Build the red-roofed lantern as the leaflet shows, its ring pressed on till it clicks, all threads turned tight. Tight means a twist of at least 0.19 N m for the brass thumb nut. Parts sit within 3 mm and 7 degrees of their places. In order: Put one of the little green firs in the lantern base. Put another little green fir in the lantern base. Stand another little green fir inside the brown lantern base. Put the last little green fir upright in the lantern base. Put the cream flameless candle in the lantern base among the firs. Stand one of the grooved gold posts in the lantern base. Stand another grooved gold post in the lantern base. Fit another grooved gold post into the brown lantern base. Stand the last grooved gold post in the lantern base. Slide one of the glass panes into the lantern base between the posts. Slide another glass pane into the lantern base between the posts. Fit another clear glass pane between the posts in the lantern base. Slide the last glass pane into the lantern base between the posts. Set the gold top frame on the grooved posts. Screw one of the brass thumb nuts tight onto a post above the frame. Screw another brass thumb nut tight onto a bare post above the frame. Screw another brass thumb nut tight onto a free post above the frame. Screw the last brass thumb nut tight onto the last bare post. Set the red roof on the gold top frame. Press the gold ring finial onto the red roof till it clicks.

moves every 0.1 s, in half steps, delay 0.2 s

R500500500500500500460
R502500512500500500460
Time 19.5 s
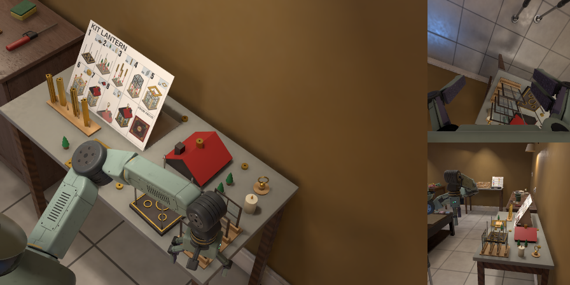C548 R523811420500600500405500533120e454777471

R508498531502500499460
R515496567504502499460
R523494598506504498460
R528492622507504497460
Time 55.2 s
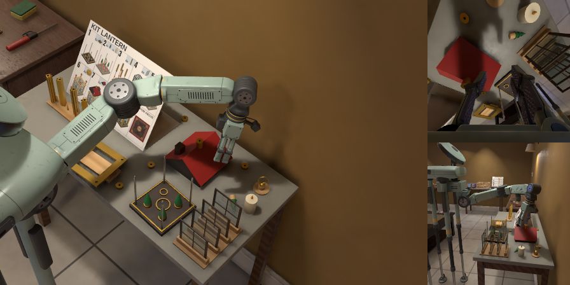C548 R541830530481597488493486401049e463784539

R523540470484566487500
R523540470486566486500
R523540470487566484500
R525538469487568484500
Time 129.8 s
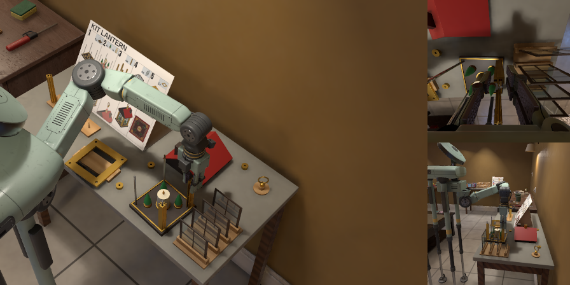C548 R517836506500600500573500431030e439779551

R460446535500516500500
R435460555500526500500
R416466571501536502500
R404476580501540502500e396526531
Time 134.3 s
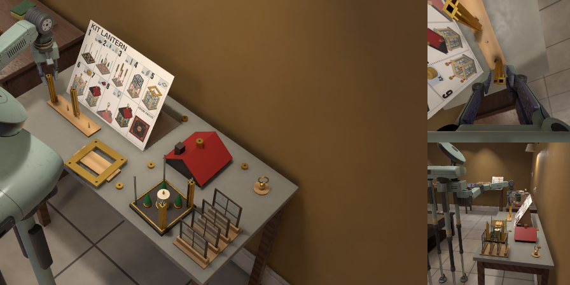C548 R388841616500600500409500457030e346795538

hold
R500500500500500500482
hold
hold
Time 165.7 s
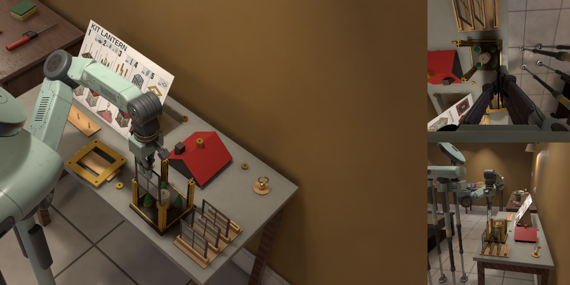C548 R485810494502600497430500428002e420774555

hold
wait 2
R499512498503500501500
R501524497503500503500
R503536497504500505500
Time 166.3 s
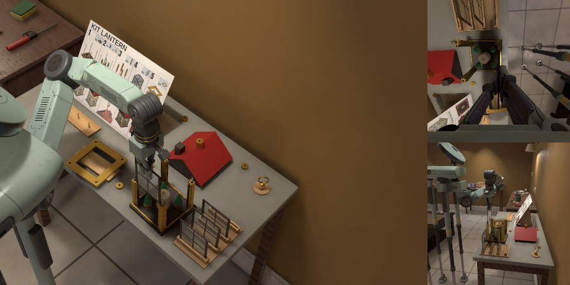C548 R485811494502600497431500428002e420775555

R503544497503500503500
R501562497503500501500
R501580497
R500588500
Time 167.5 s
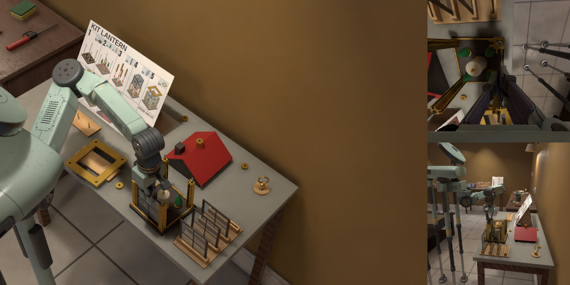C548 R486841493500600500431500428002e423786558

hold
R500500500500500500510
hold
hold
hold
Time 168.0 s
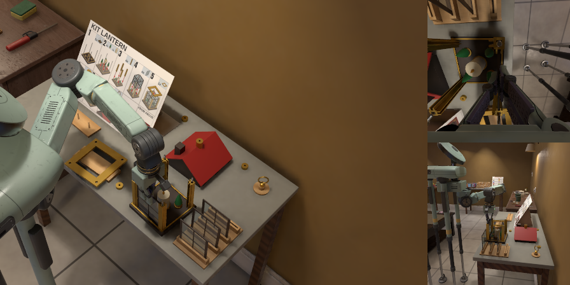C548 R485842493500600500431500428004e423786558

hold
hold
hold
hold
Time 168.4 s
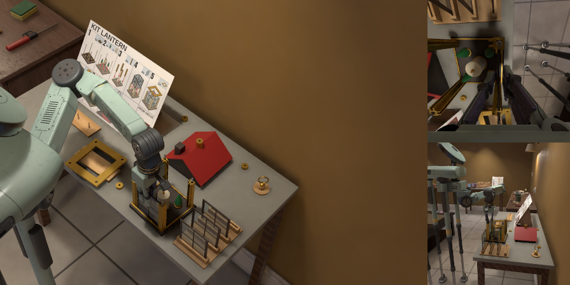C548 R485842493500600500431500428016e423786558

R500482500
R500462500
R502438499
R506426493501500502524
R523428481
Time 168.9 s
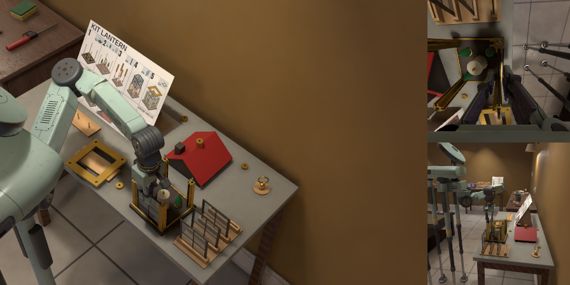C548 R486838493500600500431500428016e423785558

R541438467500498500500
R564444450
R579450437500496500500
R587472430e602474443
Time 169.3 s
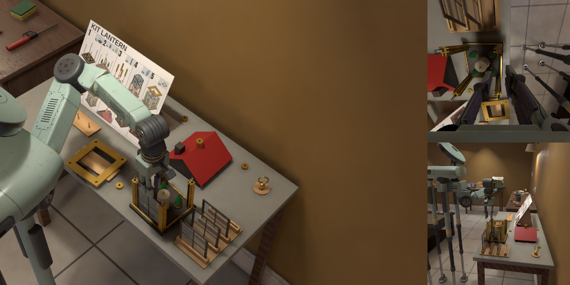C548 R490824489500600500431500428030e428776554

R589500429500496500500e613512448
R587532432e608532452
R579554437499496498500e590532455
R562558450
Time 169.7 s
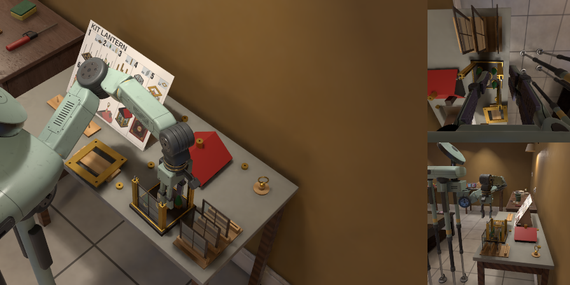C548 R507817476499600501433500426040e449772543

R548552462499498498500
R527542481
R510534494
R502520499
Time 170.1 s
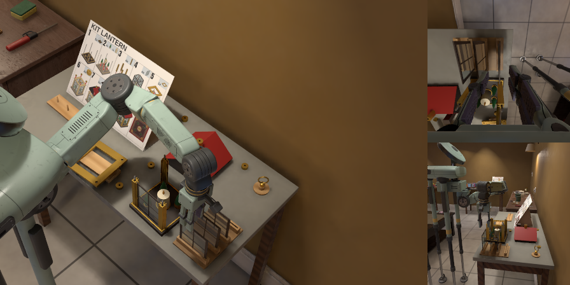C548 R520828465499600500434500425040e464777534

hold
hold
hold
hold
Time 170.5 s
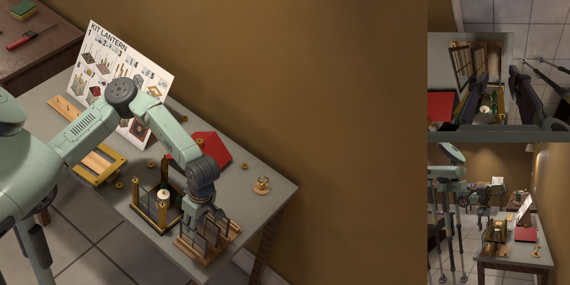C548 R522832464499600500434500425040e466779534

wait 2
R500516500500500500478
R498532501
R499546503500498500500
R501548502
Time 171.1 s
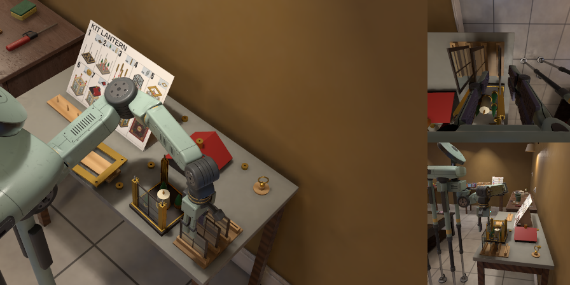C548 R522834464500600500434500425035e466779534

R500538500
R500526500
R500512500
R500504500
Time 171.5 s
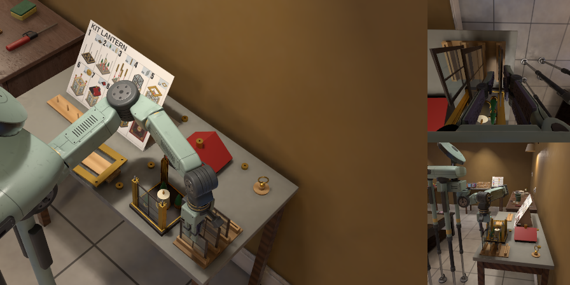C548 R521843464500600500435500424018e466783535

hold
R500500500500500500482
hold
hold
hold
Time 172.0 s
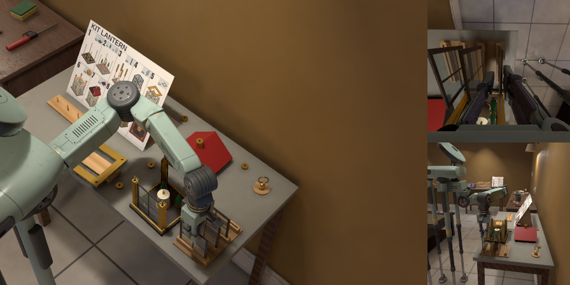C548 R521844464500600500435500424015e466784536

hold
hold
hold
hold
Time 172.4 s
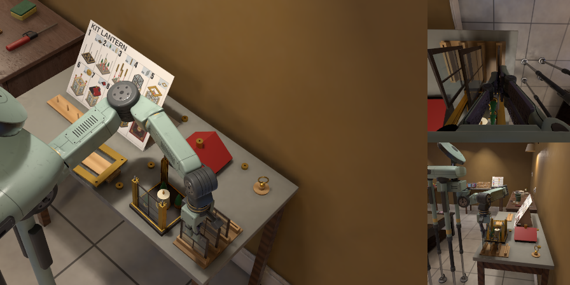C548 R521844464500600500435500424002e466784536

hold
hold
R500480500
R499454503
R498418511
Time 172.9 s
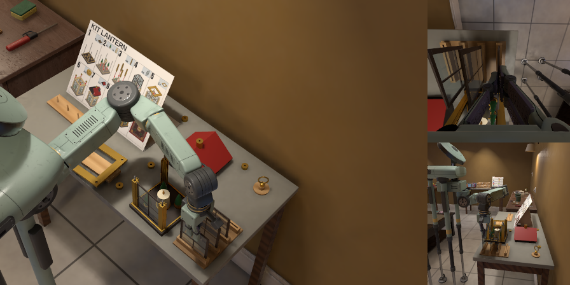C548 R521844464500600500435500424002e466784536

R497390525
R495376536499502498500
R493370543
R493372548
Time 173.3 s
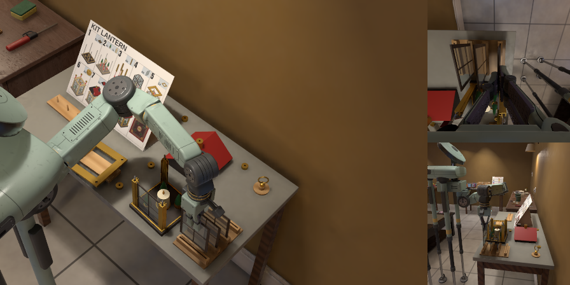C548 R521829467500600500435500424002e463778535

R491382555
R489398577500502500500
R485426596
R483462616500504500500
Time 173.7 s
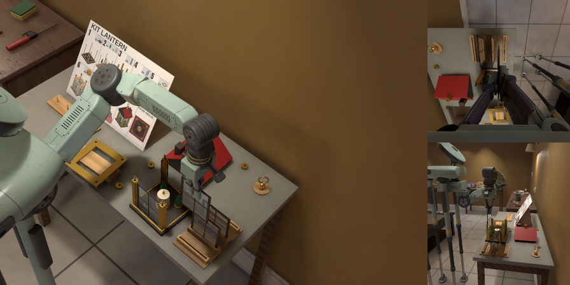C548 R520803476501600499434500425002e456768536

R483492627499504498500
R483520627e444544554
R481540623499502498500e447550551
R485550600e449538539
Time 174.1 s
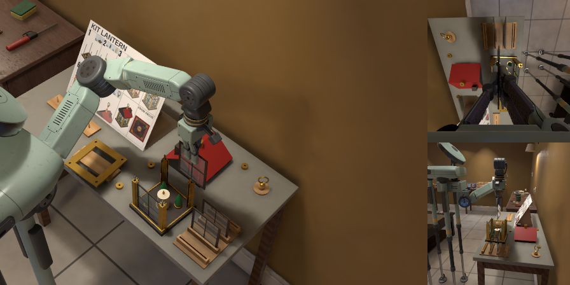C548 R516793499502600498432500427002e445768543

R488552573500502500500e449512524
R494544541e465502514
R496534519
R500518504
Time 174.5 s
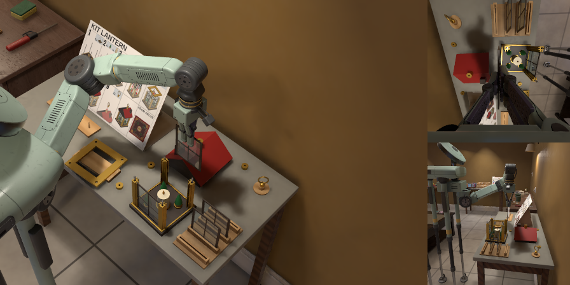C548 R513802520502600497431500427002e434775552

hold
hold
hold
hold
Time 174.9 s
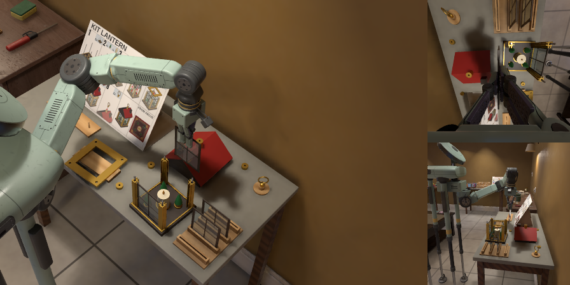C548 R513807522502600497431500428002e432776553

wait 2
R492500490
R481500479
R473500470502502499500
R471500468
R481504477
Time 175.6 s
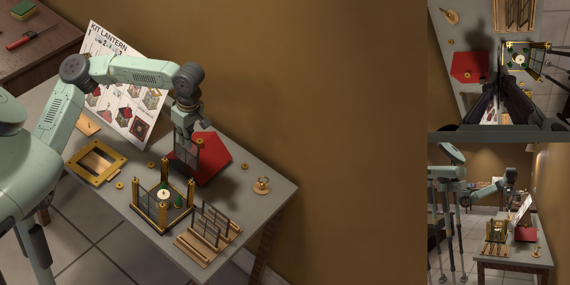C548 R511807520503600498431500428002e431776553

R489508489
hold
hold
hold
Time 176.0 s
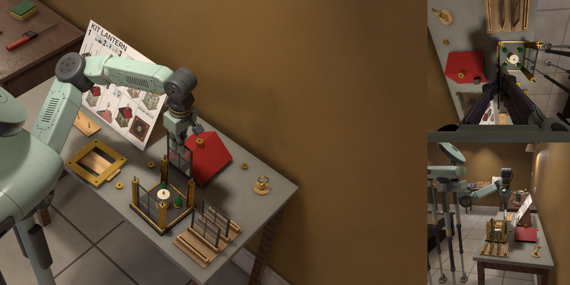C548 R507807515503600499430501428002e428776554

R500500500
R500502500
R501502502
R501504502
R500504500
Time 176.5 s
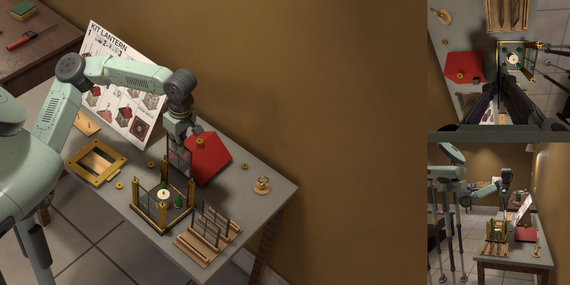C548 R507808515503600498430501428002e428776554

R500504500
R498502501
R496502501
R497502503
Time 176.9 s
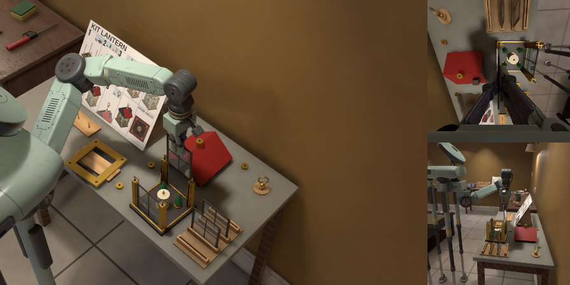C548 R507809516503600498430501428002e428776554

R499502503
R498502501
R500504500
R500504500
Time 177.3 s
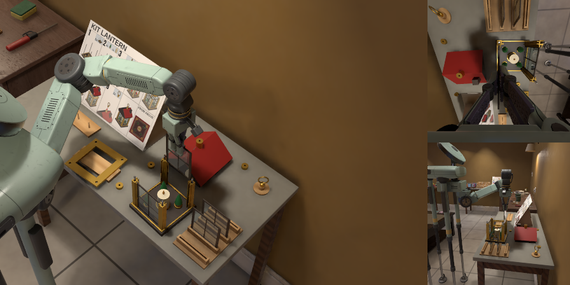C548 R506809516503600498430501428002e427777554

R500504500
R500504500
hold
R500502500
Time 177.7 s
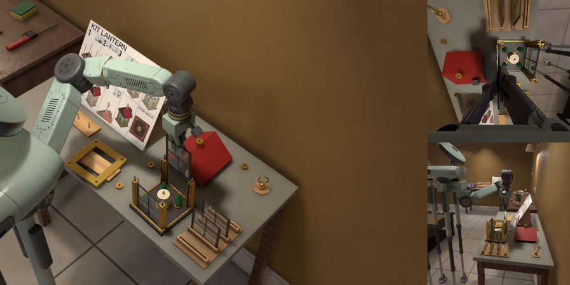C548 R506810516503600498430501428002e427777555

hold
hold
R501510497501500502500
R505524496504500505500
